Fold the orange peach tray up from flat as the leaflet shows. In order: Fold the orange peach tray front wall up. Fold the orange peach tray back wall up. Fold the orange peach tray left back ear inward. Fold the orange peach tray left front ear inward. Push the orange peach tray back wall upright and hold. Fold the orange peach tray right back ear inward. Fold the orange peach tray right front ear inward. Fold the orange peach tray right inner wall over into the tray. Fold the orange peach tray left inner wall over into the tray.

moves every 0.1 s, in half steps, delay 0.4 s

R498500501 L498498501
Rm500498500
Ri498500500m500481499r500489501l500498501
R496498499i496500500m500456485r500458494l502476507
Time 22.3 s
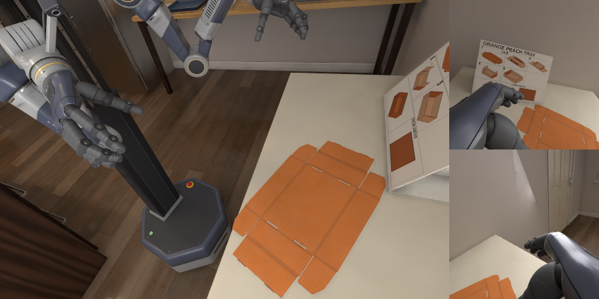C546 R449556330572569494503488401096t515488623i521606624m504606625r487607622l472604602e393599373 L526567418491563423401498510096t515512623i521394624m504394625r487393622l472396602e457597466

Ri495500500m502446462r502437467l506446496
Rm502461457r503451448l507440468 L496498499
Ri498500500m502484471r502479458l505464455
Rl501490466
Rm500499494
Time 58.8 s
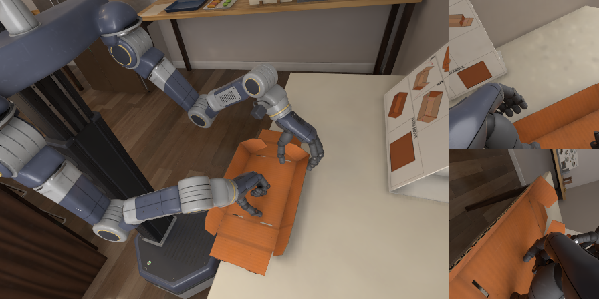C546 R498645342549586483534499594034t511512624i514579624m506544573r490540565l479540558e400634332 L525629358485596476408495539056t515489624i521418625m504418625r488416622l473415610e460623424

L465514516491500480500
L472514512492500484500
L486514507
L495518504499500498500
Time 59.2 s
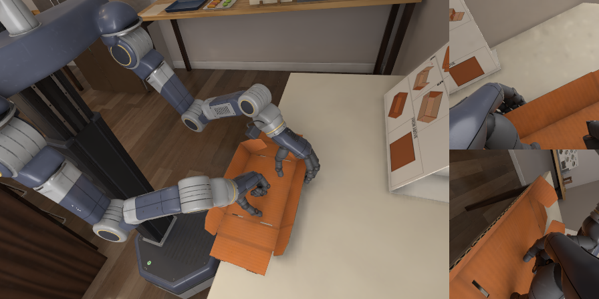C546 R498645342549586483534499594034t511512624i514579624m506544573r490540565l479540558e400634332 L523640356494596473408505539057t515489624i521418625m504417625r488416622l473415609e452628426

L500520500
L500520500
Ll499500500
hold
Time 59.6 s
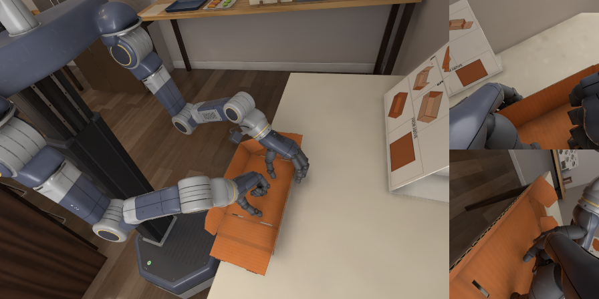C546 R498645342549586483534499594034t511512624i514579624m506544573r490540565l479540558e400634332 L518643358503595469409516539057t515489624i521418625m504417625r488416622l473414609e441634430

Ll499500499
Lt499500501
R498516501i501507501
R497498497t504495501i501508501m500500501l500500501 Ll500501500
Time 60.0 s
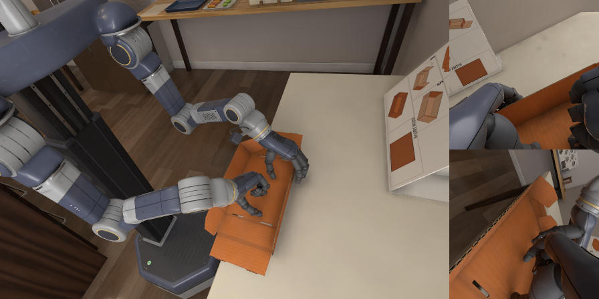C546 R498645342549585483535499594034t511512624i514579624m506544573r490540565l479540558e400634332 L518643358503595469409516539057t516489624i521418625m504417625r488416622l472414609e440634431

R497474491t504497501i502506501r500500501 Ll500500501
R499444471499504503500i501501500m500500501
R498424450498506501500t500505500i500495500m500500501 Ll501501501
R503428434500506500500t500506500i500494500 Lt498499500l501501500
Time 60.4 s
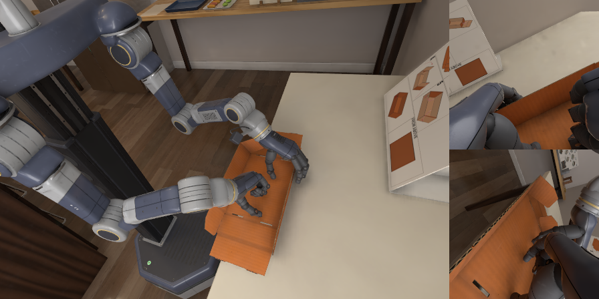C546 R498645341549586483534499594036t512511624i514581625m506544573r490540565l479540558e400634332 L518643358503595469409515539057t516489624i521418625m504417625r488416622l472414608e440634430

R510444425501506502500t501516499i501485499m500500497r500500498l500500498
R521474413501504502500t500499500i500499500m501500500r499500500l500499500 Lt497499500
R529498399t500509499i500490499m500500499r500500499l500500499
R534508395t499497500i499503500m500500502r500500501l500500501 L497520499
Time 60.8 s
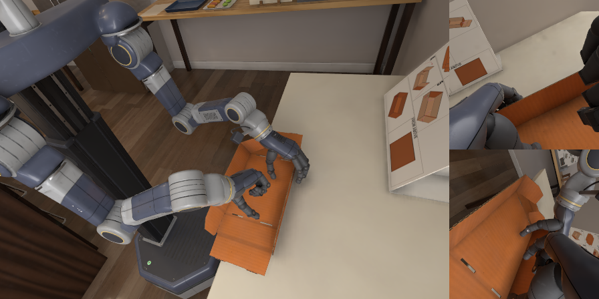C546 R498633334547586481537500593037t515510625i515582625m506544574r490540566l479540559e406632329 L518643358503595469409515539057t516490625i521418625m504417625r488416622l473414609e441634430

R532514402t500499500 Ll499500500
R520540440
R502562482
R462544513503498497500
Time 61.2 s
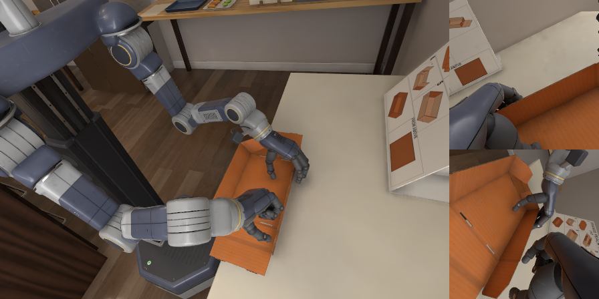C546 R503628313546587481539500592024t515519624i515572625m506544573r490540565l478539558e414626322 L518643358503595469409515539057t516490624i521418625m504417625r488416622l473415609e441634430

R427512533509494495500 Lt497498500
R433500557516490492500i500501501
R463504576520488491500i501501501
R501506582515490495500
